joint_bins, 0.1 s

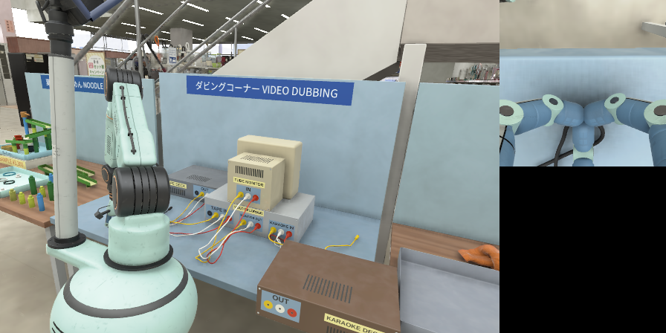R joints -57 42 117 -19 19 15, 213 363 9, 0 -1 -100, 51 86 -1, 0, tips 0 -7 134, 8 5 133, -7 5 134. Torso joints 295. Base. Camera -521 -528 622, 87 41 -29, 43 -90 4

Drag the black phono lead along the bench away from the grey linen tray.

128 128 128 127 127 129 0 128 126 129 130 129 129 126 129 129 128 128 128 128
